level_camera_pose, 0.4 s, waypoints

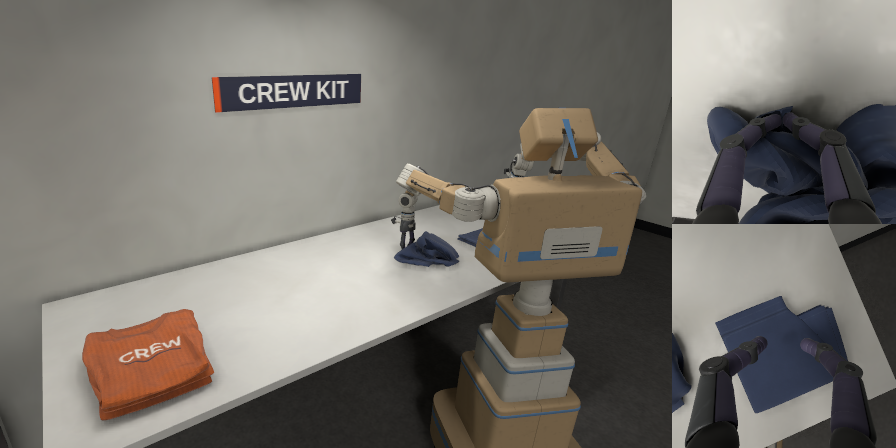R 783 633 1844, -5 91 42, 99 0 13, 39, tips 0 -28 146, 0 27 147. L 327 816 1712, 5 100 -7, 67 2 74, 0, tips 0 7 146, 0 -10 146. Base. Camera 1633, 0 37 93, 100 -1 0
R696658711495591542599500513039t500500500i500500500 L582704678505600493567502574000t500500500i500500500 B500500500

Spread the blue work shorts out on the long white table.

L581703678505600492567502575000t500471481i500538475
